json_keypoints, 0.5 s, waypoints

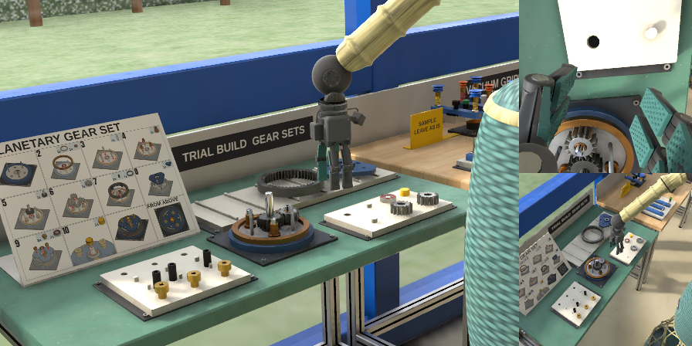R 645 -295 122, 0 0 -100, -80 60 0, 66. Camera -224 1076 615, 59 -75 -28, -79 -61 -6
{"arm": {"points": [644.5, -295.0, 241.8, 679.2, -320.5, 121.8, 610.7, -268.8, 121.7]}}

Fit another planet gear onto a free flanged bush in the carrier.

{"arm": {"points": [541.6, -417.8, 199.7, 557.9, -457.8, 79.8, 525.6, -378.2, 79.6]}}
